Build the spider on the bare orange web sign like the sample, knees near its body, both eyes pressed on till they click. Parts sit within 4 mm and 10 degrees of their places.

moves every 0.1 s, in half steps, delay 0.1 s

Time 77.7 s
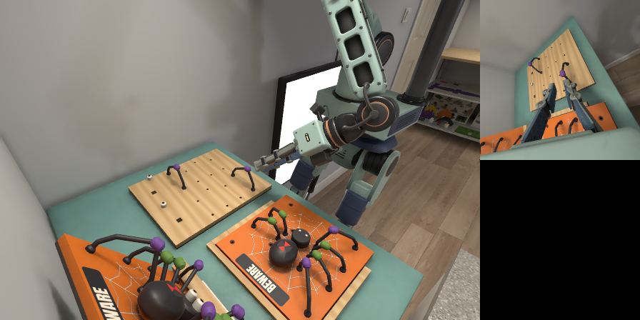C534 R513595386430565530568548555021e540484416

R482510534500494500500
R492514516
R498512503
R500506500
R500502500500500500500
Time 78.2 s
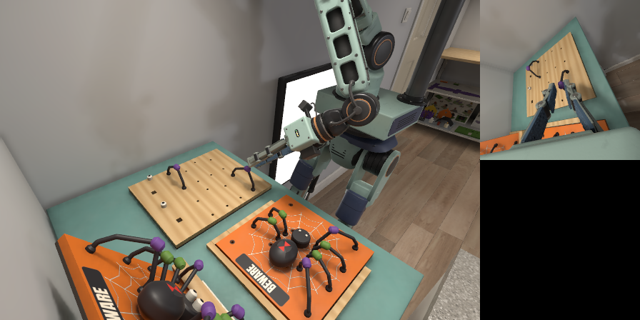C534 R510597393429565527566547558021e538481421

hold
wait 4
R496504502500500500508
R491508503
R484514506
R481518507500498500500
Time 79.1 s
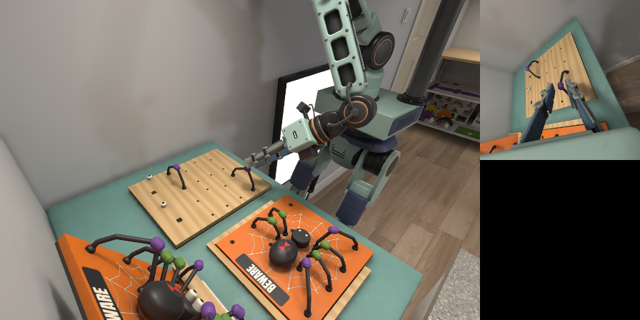C534 R509599393429565527566547558029e538482421

R484516506
R487512505
R493506503
hold
hold
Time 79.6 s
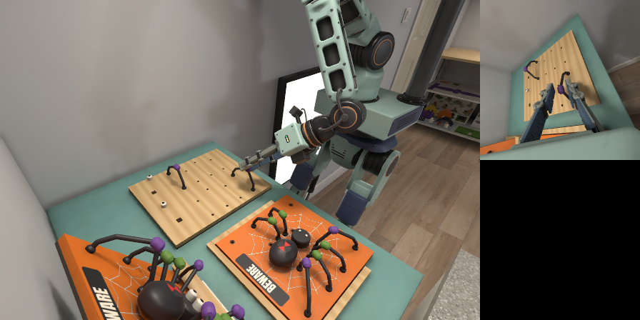C534 R505602395429565526566547559029e535484422

hold
R500500500500500500480
hold
hold
hold
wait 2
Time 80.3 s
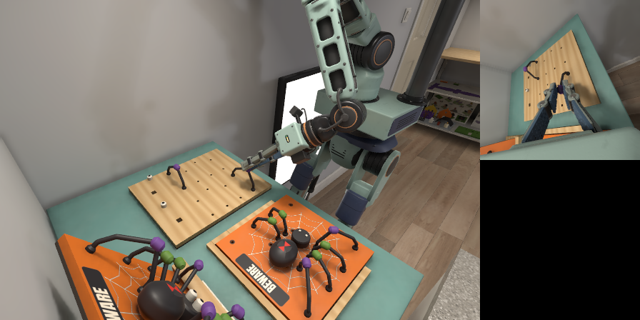C534 R505602395429565526565547559015e535484422

R500498500
R500488500
R499474497
R502452489500496500500
R502432475500490500500e531454533
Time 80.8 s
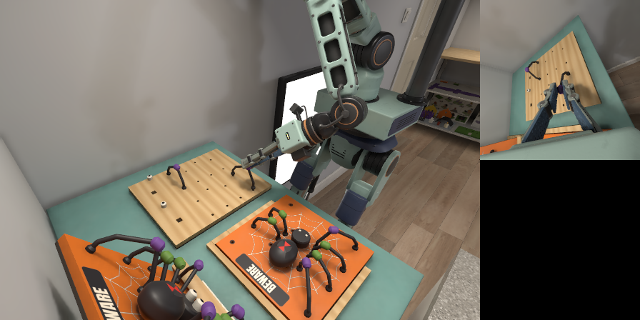C534 R505599394429565526566547559014e537482423

R505420453500480500500e539450536
R507422430500468500500e541452528
R510440403500456500500e533466515
R511460384500448500500e518484505
R512484375500444500500e503502495
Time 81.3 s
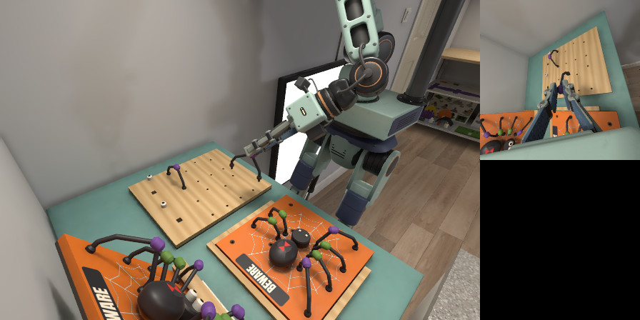C534 R507580379425566509550547573014e546470430

R513500378499446502500e492512487
R513516395497452501500e482522483
R511532416498460499500e475528480
R507550444498472499500e469538474
R505566465498482499500e465548469
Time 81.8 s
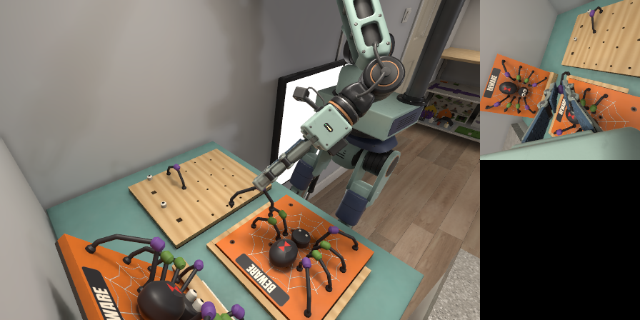C534 R510581350428566476514547587014e544474426

R501566484
R499556497
R501540503
R502524501
R500512500500500500500
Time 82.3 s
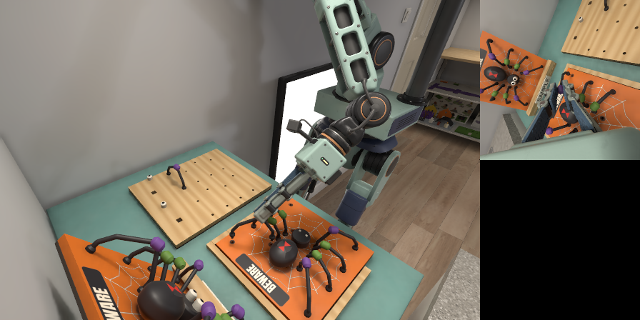C534 R510596345431565470507547588014e537484419

hold
R499500502
hold
hold
hold
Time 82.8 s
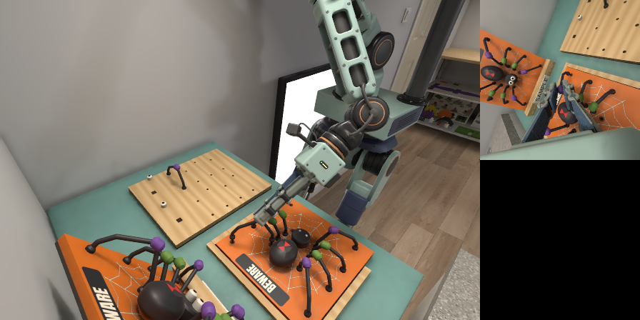C534 R510597345431565470507547588014e536485419

hold
R500502500
R501504503
R501508503
R501510503
R500510500
R500510500
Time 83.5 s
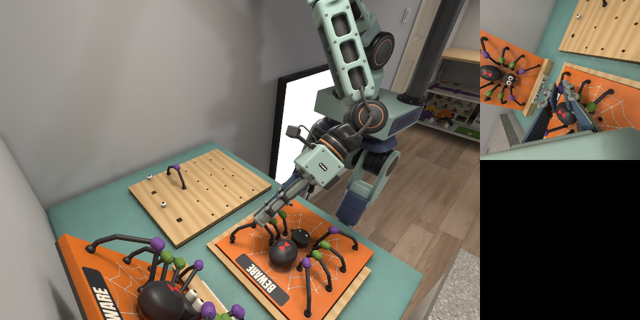C534 R510599345431565470507547588014e536486418

R500512500
R500512500
R500510500
hold
hold
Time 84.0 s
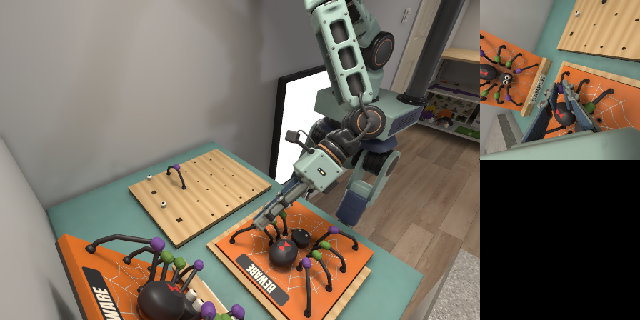C534 R510602345431565470506547588014e535488417

R500500500500500500510
hold
hold
hold
R501498503
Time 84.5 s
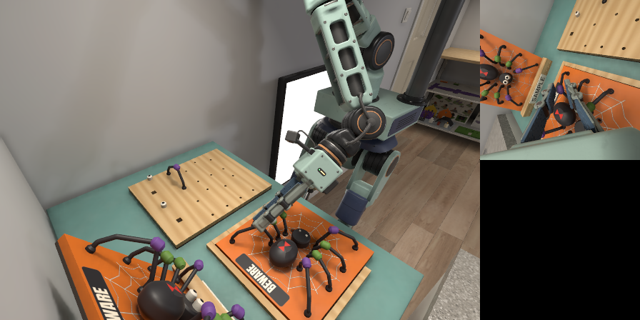C534 R510602345430565470506547588025e535488416

R500490507
R498480513
R490472522501504498500e501474530
R478472533501508496500
R457482546499514494500
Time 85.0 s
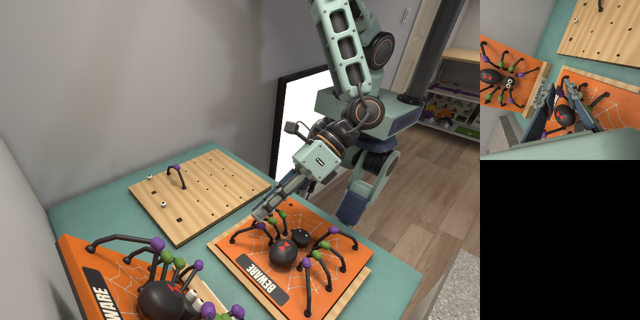C534 R509597349431566471508547588025e536485420

R440492556498520492500
R424496569498526489500
R416494578498530489500e487486559
R412494580496532488500e485490558
R409496584496532488500e488490557
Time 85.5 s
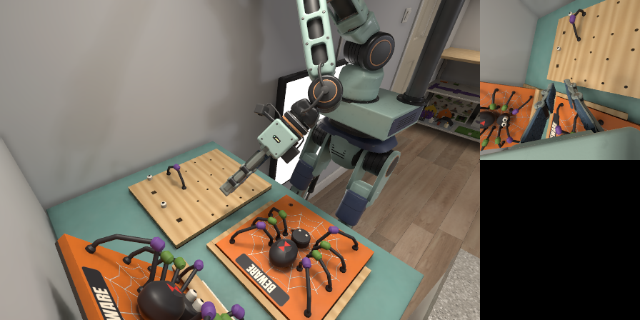C534 R490595367432572485532547582025e534479433

R408496585495532489500e490492554
R411496582492532490500e490498551
R418494575492530490500e489500545
R427496569494526491500e489504538
R442502553494520494500
